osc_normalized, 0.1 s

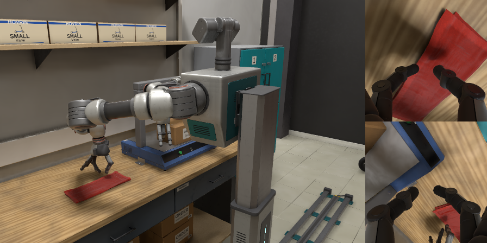R 427 -60 207, 20 -16 -97, -75 61 -26, 22, tips 0 -21 145, 23 102 129, 0 19 147, -23 101 131. L 601 194 57, -4 -3 -100, -93 -36 4, 21, tips 0 20 145, 23 -102 129, 0 -19 147, -23 -103 129. Base. Camera -530 1085 706, 56 -78 -27, -81 -58 0

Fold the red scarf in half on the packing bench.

[0.000, 0.000, 0.000, 0.000, 0.000, 0.000, 0.65, 0.000, 0.000, 0.000, 0.000, 0.000, 0.000, 0.000, 0.000, 0.000, 0.000, 0.000, 0.000, 0.004, -0.077, 0.001, 0.006, -0.001, -0.108, 0.66, 0.000, 0.000, 0.000, 0.000, 0.000, 0.000, 0.000, 0.000, 0.000, 0.000, 0.000, 0.000, 0.000, 0.000, 0.000]
